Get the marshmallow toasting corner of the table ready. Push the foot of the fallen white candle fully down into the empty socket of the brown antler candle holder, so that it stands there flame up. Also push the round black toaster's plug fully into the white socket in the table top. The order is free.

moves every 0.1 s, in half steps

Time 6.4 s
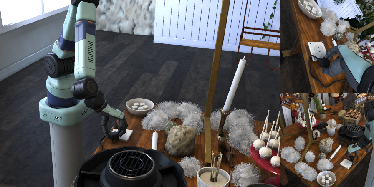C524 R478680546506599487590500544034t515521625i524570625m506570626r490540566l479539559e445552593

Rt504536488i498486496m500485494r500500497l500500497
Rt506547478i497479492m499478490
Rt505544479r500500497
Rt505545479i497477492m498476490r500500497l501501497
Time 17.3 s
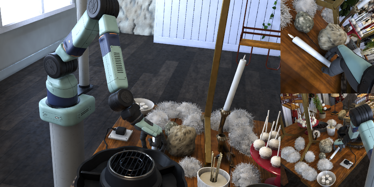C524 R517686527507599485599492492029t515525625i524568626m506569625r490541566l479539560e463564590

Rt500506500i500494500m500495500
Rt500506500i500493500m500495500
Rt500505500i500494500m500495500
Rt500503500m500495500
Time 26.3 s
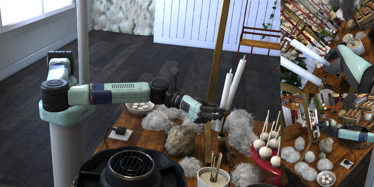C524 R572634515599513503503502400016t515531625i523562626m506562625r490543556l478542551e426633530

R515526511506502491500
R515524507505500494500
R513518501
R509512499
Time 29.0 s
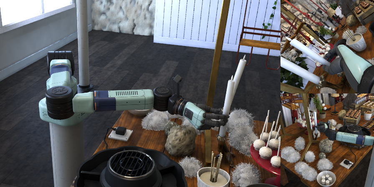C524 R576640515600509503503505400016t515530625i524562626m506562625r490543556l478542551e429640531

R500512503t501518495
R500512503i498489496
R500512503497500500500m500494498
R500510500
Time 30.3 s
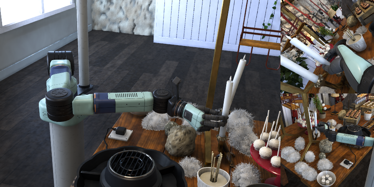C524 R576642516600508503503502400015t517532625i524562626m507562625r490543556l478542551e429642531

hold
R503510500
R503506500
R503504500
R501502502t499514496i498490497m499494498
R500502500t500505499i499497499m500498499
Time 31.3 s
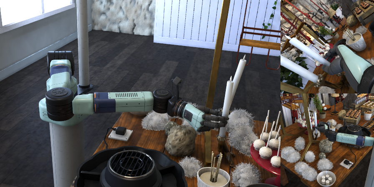C524 R576642516600509503503503400024t517528625i524566626m506567625r490543556l478542551e429642531

Rt498496500i500503500m500503500r500499504l500499503
Rt499499500r500498507l501498505
R500496500m500499500l500499503e503508500
R503492500r500500504e504504502
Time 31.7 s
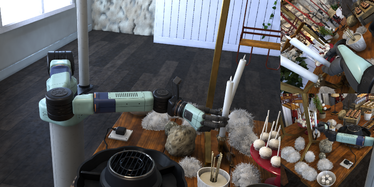C524 R576642516600509503503503400028t516525625i524568626m506568625r490540563l478540556e429642531

R506488501r500500502l500500502e506500501
Rt499500500r500500502e506494501
R503492500r500500502
Rr500500502l500500502
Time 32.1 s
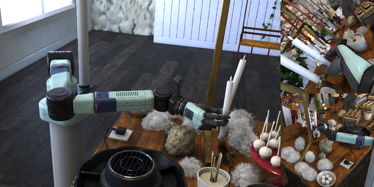C524 R576640516600509503503503400028t515525625i524568626m506568625r490540565l478540558e430642531

hold
hold
R499500498t500507500i500493500m500495500l501499500
hold
Rt500507499i500492499m500494499
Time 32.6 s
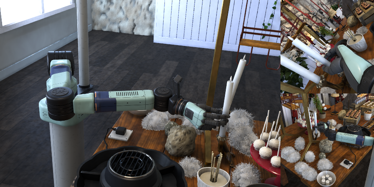C524 R576640516600509503503503400020t515530625i524564626m507565626r490540566l479539559e430641531

R499500498t500504499i499496499m500494499
Rt500504499i499496499m500499500
Rt501509498i499495499m500498499r500500498l500501499
Rt501514496i499493498m499496498r500500497l500500497
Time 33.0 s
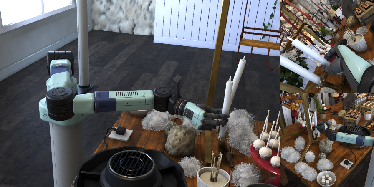C524 R576640515600509503503503400017t515530625i524562626m507563625r490540565l479539559e430641531

Rt501515496i499493498l501500497
Rt502517494i498491497m499494497r500500497l501500497
R500504500t503527490i498486495m500489495r500500497l501501498
R500506500t504534485i497482493m500485493l500500498
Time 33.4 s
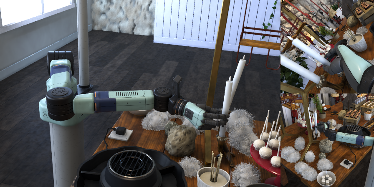C524 R576640515600509503503503400015t515532624i524562626m506562625r490540562l479540555e430641531

R502512499t504534485r500500497l500500498
R502516499498500501500i496482493l500500498
R502520499r500501497l500501498
R501522502r500501497l500501498
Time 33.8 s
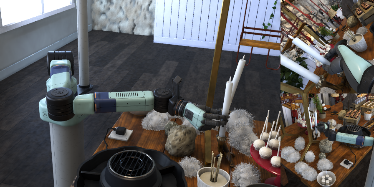C524 R576641515600508503503502400014t517533624i524562626m508562625r490541559l479540553e430642531

hold
hold
Rr499501499l500501499
R502518503502500503500
hold
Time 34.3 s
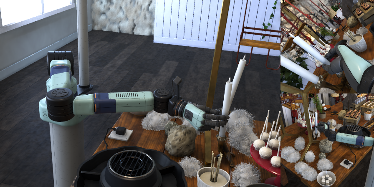C524 R576641515600508502502501400014t518533624i524562626m508562625r490542557l478541551e429642531

Rr500502499l500501500
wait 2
R505518504500500503500
R506518505496500505500
R506520508495500506500
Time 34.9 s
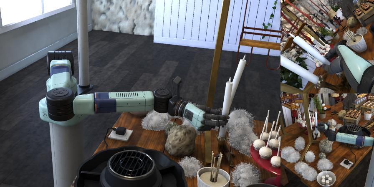C524 R576641515600509502502501400014t518533624i524563626m508562625r490543556l478542551e430642531

R506520508495500506500
hold
R505518507499500506500
hold
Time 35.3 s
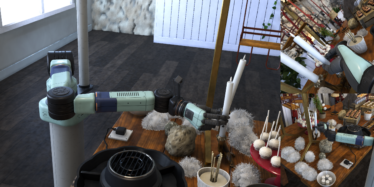C524 R577641516599511501502498400014t519534624i524563626m508563625r490543556l478542551e430641531

hold
hold
hold
R503520505501498502500t502536482i497478491m497483492
R503520505500498503500t502537481
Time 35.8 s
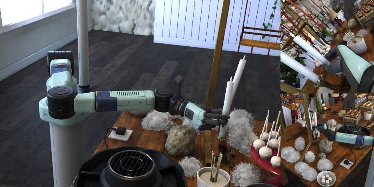C524 R577641516599512501502497400014t519534624i524563626m508563625r490543556l478542551e430640531

R503522505498498504500m498482492
R503522505498500504500
hold
R503520505500500503500
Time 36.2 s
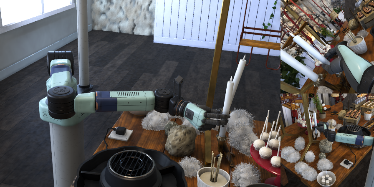C524 R577642516599512501502495400014t520534624i527562626m509563625r490543556l478542551e431640531

hold
hold
hold
R501520504500500500500t500535482i494479491m497483492
R498520504500500497500t500534483i494479492
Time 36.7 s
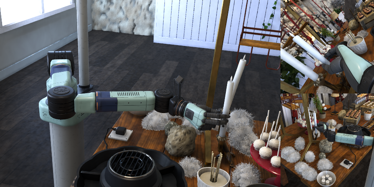C524 R577642516599512501502494400014t520534624i526563626m509563625r490543556l478542551e431640531

R498520504501500494500
R498520501504498495500t500533484i494480492m497484493
R500520500508498497500
R500520497
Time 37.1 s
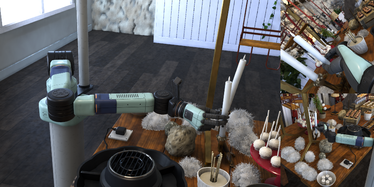C524 R576642516600509501502495400014t520534624i524563626m507563625r490543556l478542551e430643531

R503520498510500503500t500532485
R504520499509500506500
R508520501507500510500
R508520504504498509500
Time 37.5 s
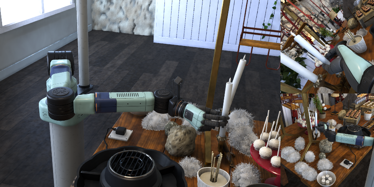C524 R577642515599511501502498400014t520534624i524563626m507563625r490543556l478542551e430641531

R509520506501498509500
R507520507499498506500
R506522508496498505500
R503522510497500502500e503520500
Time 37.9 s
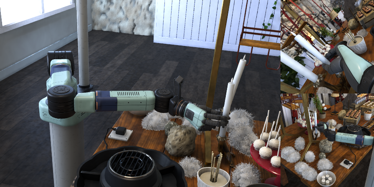C524 R577642516599513501502496400014t520535624i523564626m507563625r490543556l478542551e431639531

R501522509500500500500
hold
R502522506504498499500
hold
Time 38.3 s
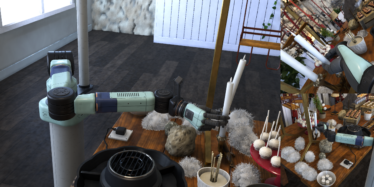C524 R577642516599512501502495400014t520535624i523564626m507563625r490543556l478542551e431641531

R502522503
hold
hold
R503522505502500503500
R505524507501500504500
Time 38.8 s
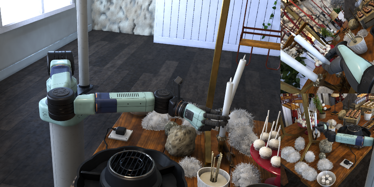C524 R577642516599511501502496400014t520535624i523564626m507563625r490543556l478542551e430642531

R505524507499500506500
R506526508
R506526508500498503500
hold
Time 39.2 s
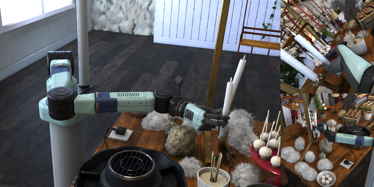C524 R577642516599512501502494400014t520535624i523564626m507563625r490543556l478542551e431641531

hold
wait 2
R502526506
R501528504503500500500
hold
